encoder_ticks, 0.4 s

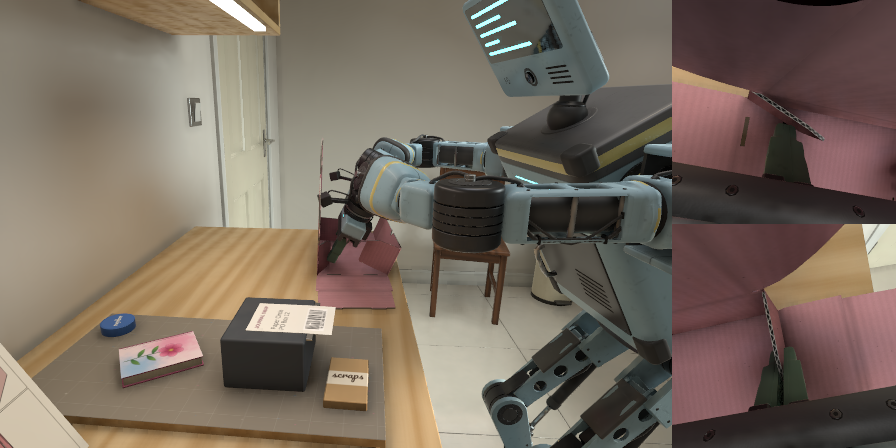R joints 117 60 -88 116 66 -76 60, 549 -291 881, 43 0 -90, -2 -100 -1, 2. L joints 119 4 -91 82 67 -73 80, 581 -92 883, 41 -20 -89, -7 -98 18, 0. Torso joints 355. Base. Camera 626 797 1228, -6 -96 -29, -100 5 1
3378,2735,1041,3367,2801,1188,2729,2,3406,2091,1009,2986,2805,1222,2964,0,355,0,0,2048

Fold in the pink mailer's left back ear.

3369,2731,1035,3352,2810,1199,2713,3,3414,2055,995,2934,2807,1224,2978,0,355,0,0,2048
